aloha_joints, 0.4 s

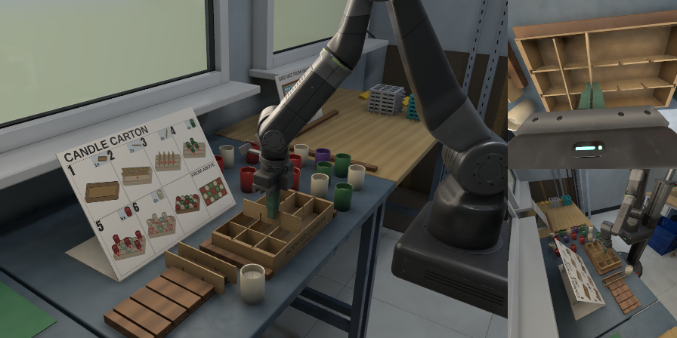R joints -31 41 102 0 37 31, 456 166 77, 0 0 -100, 1 -100 0, 2. Torso joints 482. Base. Camera -53 966 625, 53 -74 -41, -81 -58 1
[-0.549, 0.720, 1.774, 0.001, 0.649, 0.533, 0.02, 0.482, 0.000, 0.000, 0.000]

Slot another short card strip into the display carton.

[-0.548, 0.792, 1.779, 0.001, 0.570, 0.533, 0.00, 0.482, 0.000, 0.000, 0.000]
